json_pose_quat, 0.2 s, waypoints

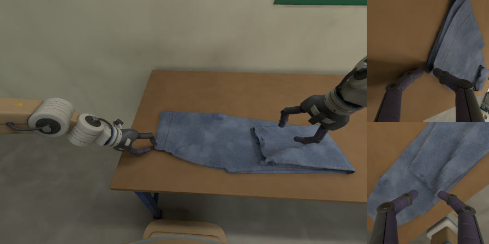R 399 -305 961, 25 5 -97, -74 -63 -22, 39, tips 0 -28 146, 0 28 147. L 403 148 826, 31 -53 -79, 39 -68 61, 18, tips 0 18 146, 0 -17 146. Base. Head 3 49. Camera 104 4 1319, 66 4 -75, 6 -100 0
{"right": {"position": [0.399, -0.305, 0.961], "rotation": [0.075, -0.898, 0.421, -0.103], "gripper": 0.039, "thumb": [0.000, -0.028, 0.146], "index": [0.000, 0.028, 0.147]}, "left": {"position": [0.403, 0.148, 0.826], "rotation": [0.313, 0.913, 0.245, 0.086], "gripper": 0.018, "thumb": [0.000, 0.018, 0.146], "index": [0.000, -0.017, 0.146]}, "base": [0.000, 0.000, 0.000], "head": [0.058, 0.848]}

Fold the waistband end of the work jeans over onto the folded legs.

{"right": {"position": [0.399, -0.306, 0.961], "thumb": [0.000, -0.027, 0.146]}, "left": {"position": [0.399, 0.153, 0.830], "rotation": [0.314, 0.908, 0.265, 0.082], "gripper": 0.028, "thumb": [0.000, 0.023, 0.146], "index": [0.000, -0.023, 0.147]}, "head": [0.058, 0.841]}
